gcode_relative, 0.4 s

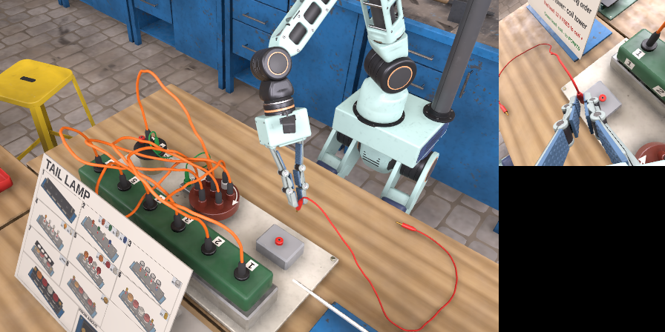R 533 67 166, 21 49 -85, 91 -42 -1, 10. Base. Camera 1143 438 905, -57 -47 -68, -65 76 2

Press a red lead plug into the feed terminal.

G91 G1 X35.6 Y-10.5 Z-43.1 A9.5 B-4.8 C-4.9 S0.2
